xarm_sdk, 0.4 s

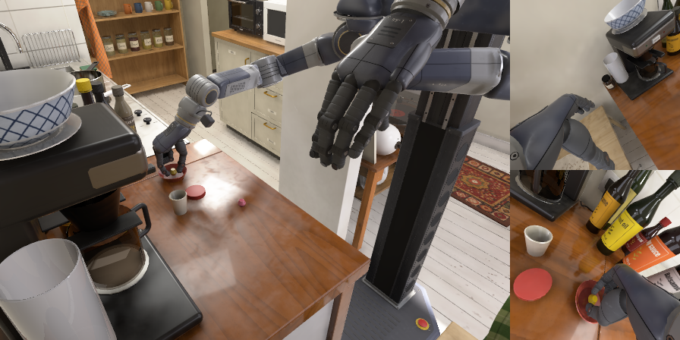R 589 -379 941, 0 0 -100, 98 -17 0, 8, tips 14 30 124, 15 63 125, 7 44 66, -10 42 59, -22 40 54. L 563 165 1269, 0 0 -100, -100 0 0, 96, tips 15 12 123, 21 -106 124, 4 -106 125, -13 -107 122, -28 -104 102. Camera 881 381 1462, -51 -66 -56, -79 61 -1
right.set_servo_cartesian([589.0, -379.0, 941.3, 180.0, -0.2, 79.9])
right.set_gripper_position(73)
right.move_thumb(14.5, 30.1, 123.9)
right.move_index(15.3, 62.9, 124.9)
right.move_middle(6.9, 43.8, 66.2)
right.move_ring(-9.7, 42.0, 58.9)
right.move_little(-21.6, 40.4, 53.9)
left.set_servo_cartesian([563.2, 165.1, 1269.1, 179.9, 0.1, -90.0])
left.set_gripper_position(850)
left.move_thumb(15.1, 12.0, 123.1)
left.move_index(21.1, -105.7, 124.2)
left.move_middle(4.0, -106.2, 125.3)
left.move_ring(-12.5, -106.9, 121.5)
left.move_little(-28.1, -104.4, 102.2)

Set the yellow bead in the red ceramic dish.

right.set_servo_cartesian([589.9, -378.0, 961.7, 180.0, -0.2, 79.9])
right.set_gripper_position(123)
right.move_thumb(14.8, 25.6, 123.8)
right.move_index(15.3, 65.9, 124.9)
right.move_middle(6.9, 43.7, 68.2)
right.move_ring(-9.7, 42.0, 60.9)
right.move_little(-21.6, 40.4, 56.0)
left.set_servo_cartesian([563.2, 164.9, 1269.1, 180.0, 0.0, -90.0])
